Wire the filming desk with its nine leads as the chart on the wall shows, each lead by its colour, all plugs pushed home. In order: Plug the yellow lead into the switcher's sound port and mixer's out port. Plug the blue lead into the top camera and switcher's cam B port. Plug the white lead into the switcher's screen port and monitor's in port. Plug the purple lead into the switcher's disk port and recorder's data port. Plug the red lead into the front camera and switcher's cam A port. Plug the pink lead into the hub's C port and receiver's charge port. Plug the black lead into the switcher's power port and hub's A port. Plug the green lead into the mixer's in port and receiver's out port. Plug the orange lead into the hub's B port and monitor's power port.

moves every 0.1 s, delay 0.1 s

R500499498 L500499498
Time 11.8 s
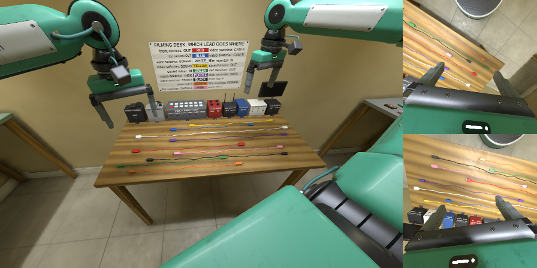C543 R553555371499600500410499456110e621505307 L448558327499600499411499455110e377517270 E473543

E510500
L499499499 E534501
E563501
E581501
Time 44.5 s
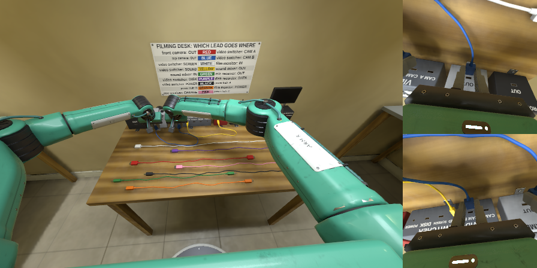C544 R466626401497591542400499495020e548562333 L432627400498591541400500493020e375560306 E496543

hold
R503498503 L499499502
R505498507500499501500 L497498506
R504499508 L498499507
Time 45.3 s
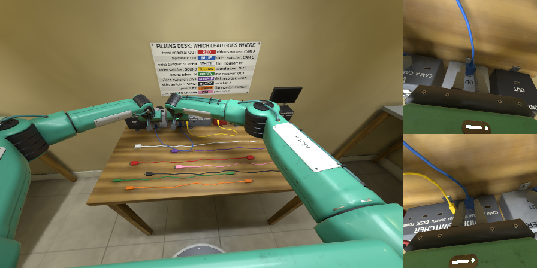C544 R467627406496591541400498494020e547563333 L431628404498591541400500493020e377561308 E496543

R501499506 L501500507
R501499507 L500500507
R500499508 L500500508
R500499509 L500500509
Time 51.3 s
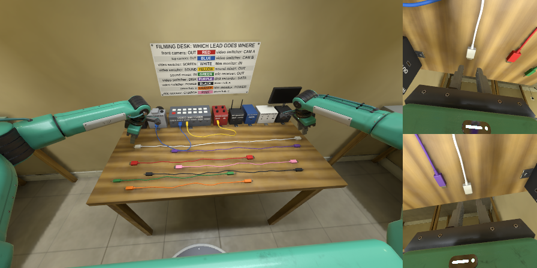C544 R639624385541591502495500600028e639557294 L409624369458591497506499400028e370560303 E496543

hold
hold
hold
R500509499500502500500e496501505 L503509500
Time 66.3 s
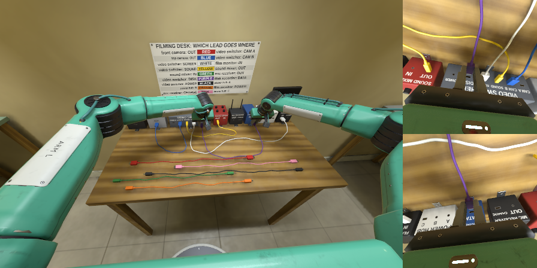C544 R577625407498591542400499496016e628556306 L498625403496591541400499492016e426554326 E496543

hold
hold
R499498499
L499499499
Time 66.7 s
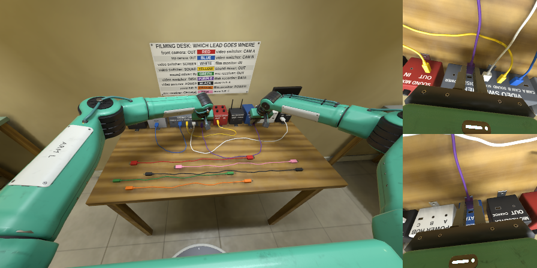C544 R577626409497590542400499494016e627557307 L498626404496591542400499493016e427556326 E496543

L499499500
R501498502 L497498502
R502497506 L495498505
R501498507 L495499507
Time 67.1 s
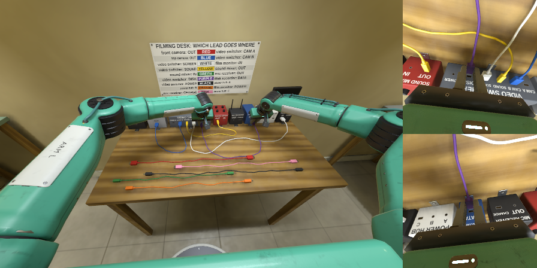C544 R578626410497591542400499494016e627557308 L497626405496591541400499493016e428556326 E496543

R499500506 L497500506
R499501506 L498501506
R499501505 L499502505
R499500506 L499501506
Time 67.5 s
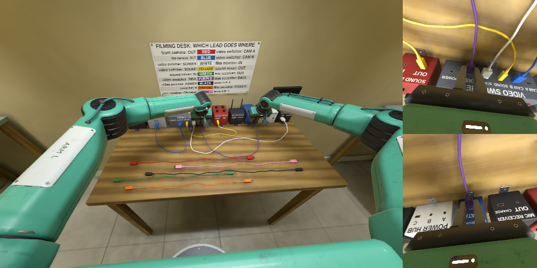C544 R578626413497591542400499494016e624557309 L496627408496591541400499493016e429557326 E496543

R499499507 L499500506
R499499507 L499500507
R499499508 L499500508
R499500509 L498500509
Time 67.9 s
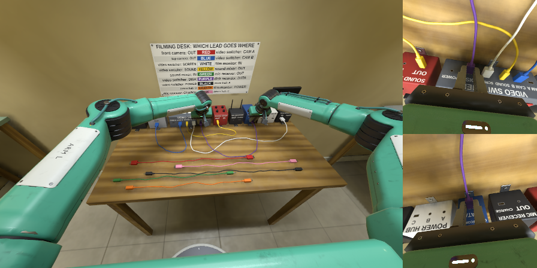C544 R578626415497591541400499494016e622558312 L497627411496591540400499493016e431558327 E496543

R498500510 L498500510
hold
hold
R499499503 L499500503
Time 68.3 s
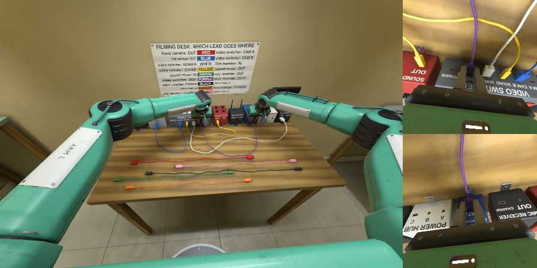C543 R578626417497591541400499494016e621559314 L497627412496592540400499493016e433559328 E496543

R499499501e500498501 L499500500
R499499499e500497501 L499499499
R499499498 L499499498
L499499498
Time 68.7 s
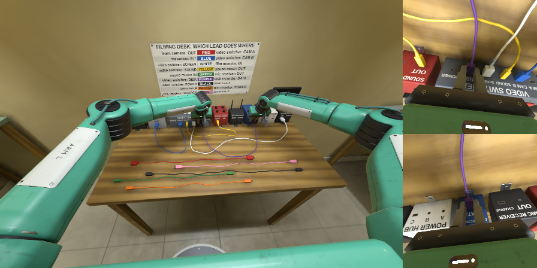C544 R578627416497591542400499494016e622558312 L497627411496591541400499493016e431558327 E496543

hold
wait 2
L499499498
L499499497
L499499496
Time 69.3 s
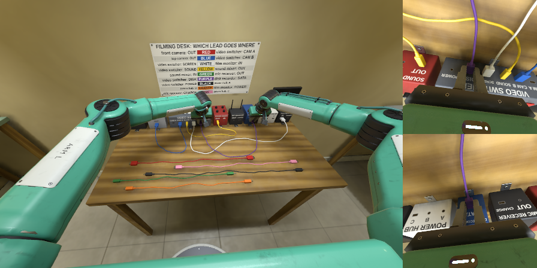C544 R578627415497590542400499494016e623558311 L497627410496591542400499493016e431558326 E496543

R499499498
hold
hold
R499499498499500500511 L499499496499500500512
hold
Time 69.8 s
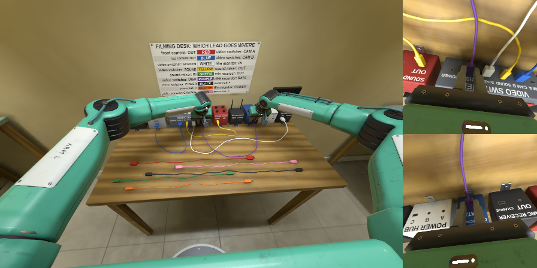C544 R578627415497590543400499494016e623557310 L496627410497591542400499493016e430558326 E496543

hold
hold
R499495497 L499496497
R499489494 L499490494
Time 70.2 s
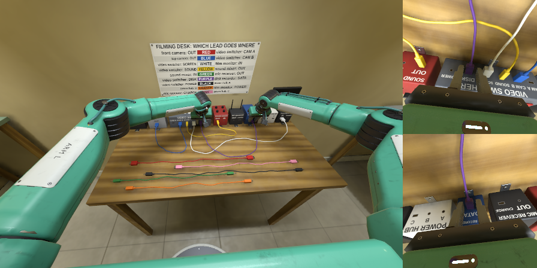C544 R578627415497591542400499494027e623558311 L496627410496591542400499493028e430558326 E496543

R499483488501503500500 L496483488501498500500
R497481481501507500500 L489481481500495500500
R495485476500511500500 L478485476500490500500
R493493475500516500500 L470494474500485499500
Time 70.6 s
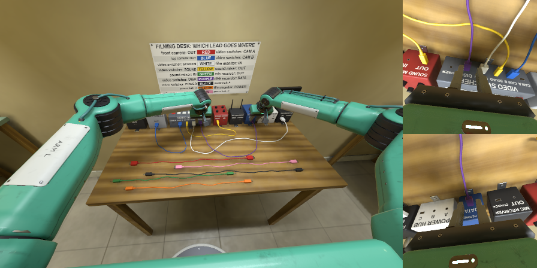C544 R578622411498590543400499498027e626555308 L495622406495591542400499491028e425553326 E496543

R491499476500518500500 L465500473500483499500
R491501476500519500500e498497502 L464502473499482500500
R492501475500519500500e496494503 L464501473499482500500
R492500474500519500500e495496504 L464501472500482500500
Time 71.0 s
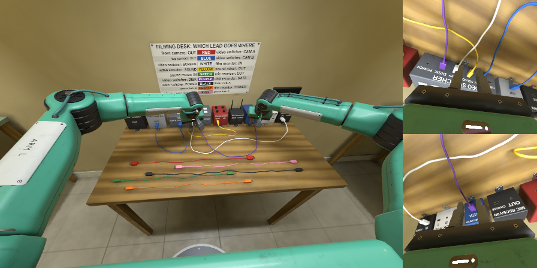C544 R575621400510591541403499525027e628553306 L480621394485591540406500466028e412549324 E496543

R491500473499519500500 L463502472499482500500
R490499474500519500500 L463500473499482500500
R491501474500519500500 L463502472499482501500e477495491
R491501474500519500500 L464502472500482501500
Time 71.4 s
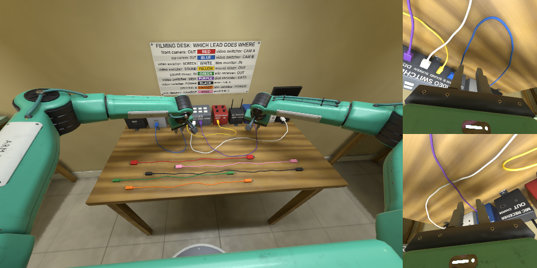C544 R571620389521591536415499552027e627551307 L465620382476591534419500442028e400547320 E496543

R491501474500518500500 L464501472500482500500
R491502474499518500500 L464502471499482500500
R491501473499519500500 L464501472499482500500
R491500473500519500500 L465502472500482500500
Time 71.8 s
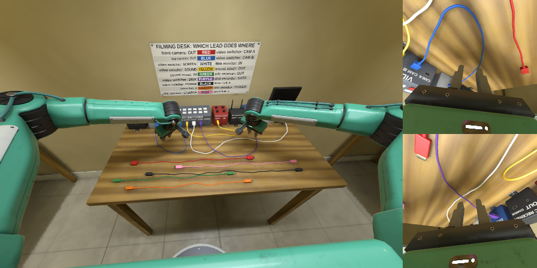C544 R567622377530591529433499574027e625552309 L449622370467591526437500422028e388546315 E496543

R491500473500519499500 L465502472500482500500
R490501473500519499500e490500508 L465501472499482500500
R490501473500519500500 L465501472499482500500
R490500474500519500500 L465501471500482500500e476500481
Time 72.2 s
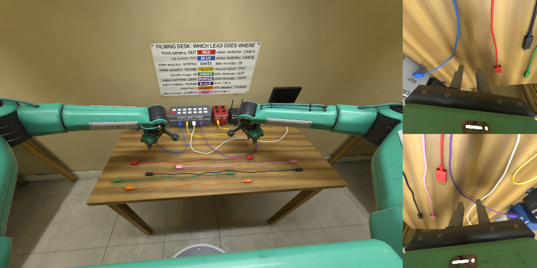C544 R563622366538591518457500590027e622552312 L434623358461591516461500408028e377547308 E496543

R491500474500519500500 L466501472500482501500
R492501474500518500500 L468501473499483500500
R493502478499515500500 L474501477499486500500
R494501485499510500500 L482500484500490500500
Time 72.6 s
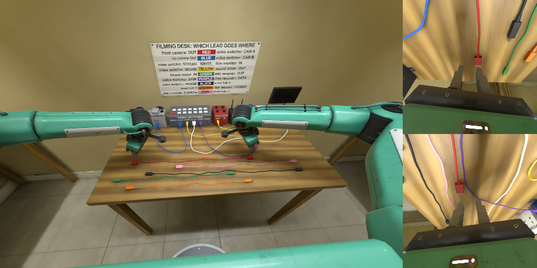C544 R560623356541591508481500598027e620554314 L421624348458591507483500401028e366547299 E496543

R497500492500505500500 L490500491500495500500
R500499496500502500500
hold
hold
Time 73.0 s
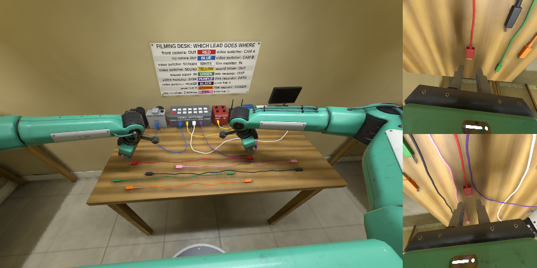C544 R558623351542591502494500600027e619555315 L414624342458591501496499400028e362548294 E496543

L500499499
hold
hold
R501500499 L501499500
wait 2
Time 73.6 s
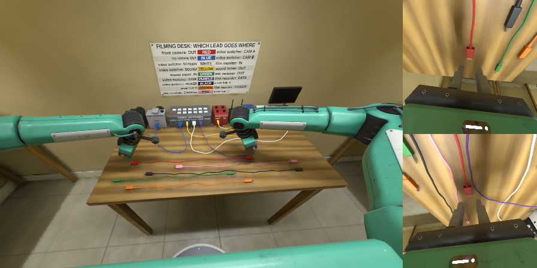C544 R558623351542591502494500600027e619555314 L414624342458591501496499400028e362548295 E496543

hold
R502509499500501500500 L502509500500495501500
R504519499 L504519502500491501500
R504522500500501501500 L505522502500493500500
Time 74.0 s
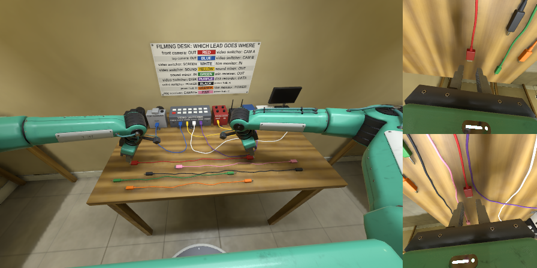C544 R559626351542591502495500600027e619556315 L415627343457590499501499400028e363549296 E496543

R503518500 L503520500500496500500
R501514498 L501516499
R500510498 L500510499501499500500
R500505499 L500505499
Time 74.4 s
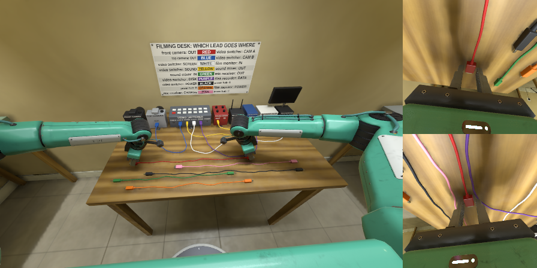C544 R560634351541591501496500600027e620560314 L416635343457590496506499400028e365554299 E496543

hold
hold
R500499499500500500473 L500499499500500500472
hold
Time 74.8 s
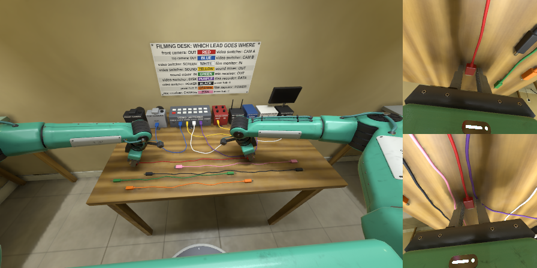C544 R560635351541591501496500600027e620561314 L416636343457590497507500400026e365554299 E496543

hold
hold
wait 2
R500493499500498500500e499494501 L500493499500503500500
R499485500500495500500 L500485500500505500500
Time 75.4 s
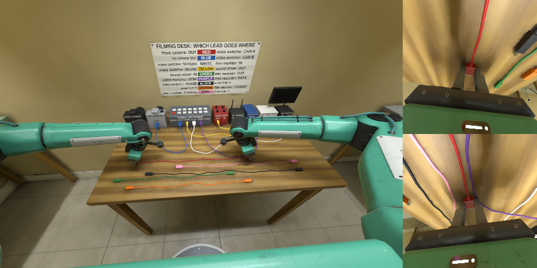C544 R560635351541591501495501600020e619561314 L416636343457590497506499400020e365554299 E496543

R494476503500490500500 L499476502500508500500
R486472506500486500500 L498471506500512500500
R473475511500484500500 L496473511500515500500e497484495
R462481516501482500500 L494480514500517500500e497486495
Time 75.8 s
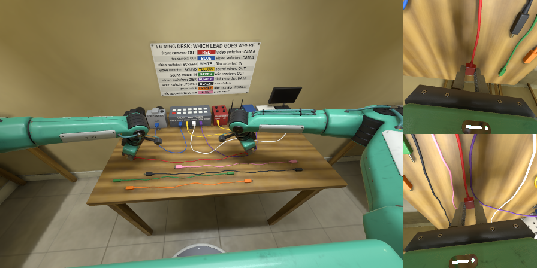C544 R555625353540591508479500598020e619556315 L415626346458590503491499400020e363550297 E496543

R456485518501482500500 L492484518500517500500
R455487519500482500500e465490519 L492486520501517500500
R455488519500482500500 L492487523501518500500
R455489518501482500500 L491488523500518500500
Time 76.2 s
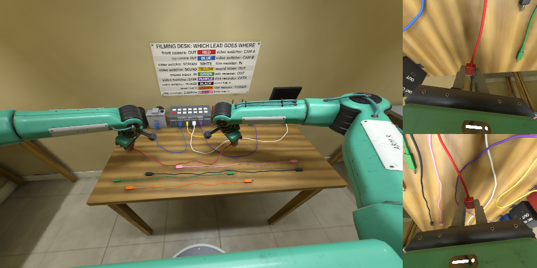C544 R536619362537591519453500588020e605552323 L412619354460591514465500406020e362545294 E496543

R454491518501481501500 L492490521500518500500
R453493519500481501500e465496512 L494493519501518500500
R453495519500482500500 L494494519501518500500
R453496519501482500500 L494495519500518500500
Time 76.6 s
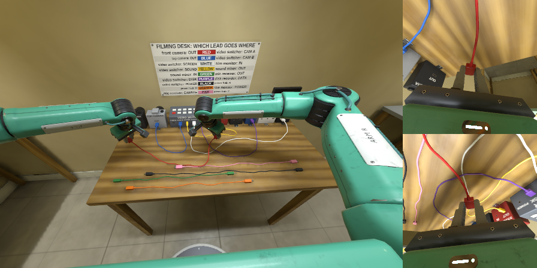C544 R516615370530591529430500571020e590550329 L409616364466591525441500419020e360544291 E496543

R452497518501482501500 L494496520500518500500
R453496518500482501500e463499506 L494496520501518500500
R454497518500481500500 L494496519501518500500
R455498518501481500500 L494497518501517501500
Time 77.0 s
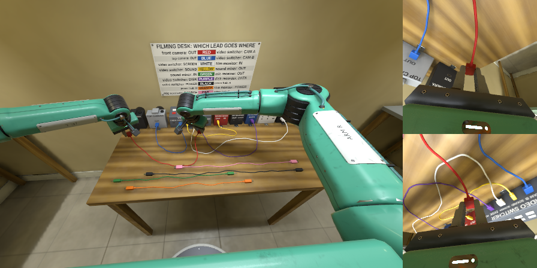C544 R495614379521591536413500549020e573550333 L406615373474591533421500439020e358544289 E496543

R456501517501482501500 L495499517500517501500
R457503517501483501500 L496501517500518500500
R457507516500484501500e464510499 L495507521500518500500
R456511517500485501500e461512497 L492513525501518500500
